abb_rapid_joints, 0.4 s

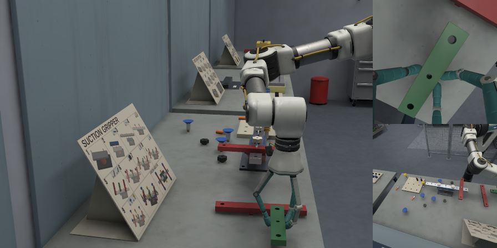R joints 77 16 -95 86 -102 81 96, 474 61 50, 0 0 -100, -91 41 0, 28, tips 0 -32 199, 10 11 196, -11 11 196. Torso joints 452. Base. Camera 969 981 603, -25 -93 -27, -97 26 0
MoveAbsJ [77.4,16.2,-94.7,86.0,-102.3,81.2,95.6], vmax, fine, tool0;
g_MoveTo 28.4;
Set_thumb [0.0,-31.8,198.9];
Set_index [9.6,11.0,196.0];
Set_middle [-10.8,10.8,196.0];
Set_torso [452.4];
Set_base [0.0,0.0,0.0];

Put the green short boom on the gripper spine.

MoveAbsJ [77.9,16.2,-94.4,86.3,-101.9,81.8,95.7], vmax, fine, tool0;
g_MoveTo 13.7;
Set_thumb [0.0,-2.9,190.9];
Set_index [10.9,-11.4,192.0];
Set_middle [-11.5,-9.4,192.0];
Set_base [0.0,0.1,0.0];
